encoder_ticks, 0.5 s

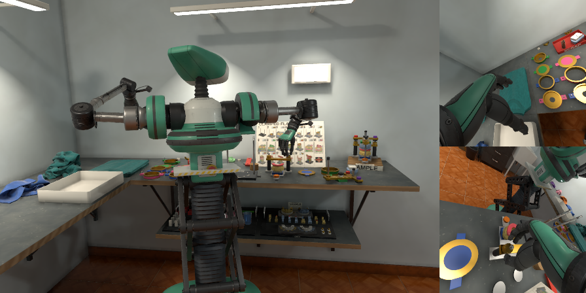R joints -37 92 31 82 120 -103 -134, 316 -506 117, 0 0 -100, -60 80 0, 33, tips 15 23 124, 24 71 125, 7 71 125, -10 40 66, -22 39 60. L joints 83 94 -48 130 87 -83 37, 398 332 336, 0 1 -100, -100 -1 0, 96, tips 15 12 123, 21 -106 124, 4 -106 125, -13 -107 122, -28 -104 102. Torso joints 263. Base. Camera -1461 141 523, 97 -14 -19, -15 -99 -3
1622,3091,2398,2985,3409,871,528,33,15,23,124,24,71,125,7,71,125,-10,40,66,-22,39,60,2994,3123,1504,3523,3040,1107,2466,96,15,12,123,21,-106,124,4,-106,125,-13,-107,122,-28,-104,102,263,0,0,2048

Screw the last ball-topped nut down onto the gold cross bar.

1582,3177,2360,3007,3370,864,311,34,15,22,124,24,71,125,7,71,125,-10,40,65,-21,39,60,2994,3123,1504,3522,3040,1107,2466,96,15,12,123,21,-106,124,4,-106,125,-13,-107,122,-28,-104,102,263,0,0,2048
